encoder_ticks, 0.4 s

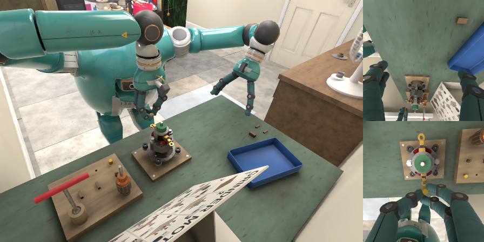R joints 147 60 -85 112 119 -88 166, 421 -60 152, 1 1 -100, 11 -99 -1, 0, tips 0 -8 144, 12 13 147, -12 0 143. L joints 93 91 -37 113 -62 85 57, 468 223 132, 6 -42 -90, 99 11 1, 126, tips 0 75 145, 12 -74 147, -12 -74 147. Torso joints 317. Base. Camera 854 -263 526, -62 45 -65, 54 84 7
3720,2725,1082,3320,3400,1047,3941,0,0,-8,144,12,13,147,-12,0,143,3107,3084,1628,3336,1339,3013,2702,126,0,75,145,12,-74,147,-12,-74,147,317,0,0,2048

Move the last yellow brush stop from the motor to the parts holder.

3711,2771,1084,3342,3398,1037,3918,0,0,1,140,12,0,141,-12,-1,142,3108,3083,1628,3336,1338,3014,2703,126,0,75,145,12,-74,147,-12,-74,147,317,0,0,2048
